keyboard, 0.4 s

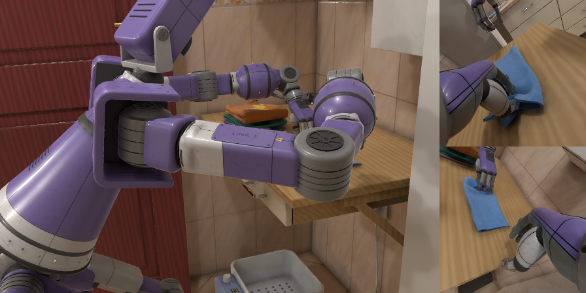R 296 386 1051, 4 100 8, 46 -9 89, 43, tips 15 18 124, 21 76 125, 4 76 125, -13 76 122. L 240 471 1354, 4 99 -11, -35 11 93, 2, tips 17 -43 120, 21 -60 124, 4 -60 123, -12 -58 122. Base. Camera 1268, -2 33 94, 100 5 0

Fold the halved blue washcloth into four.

L> d1 r1 s3 x2 thumb 0 -1 0 index 0 1 0 middle 0 1 0
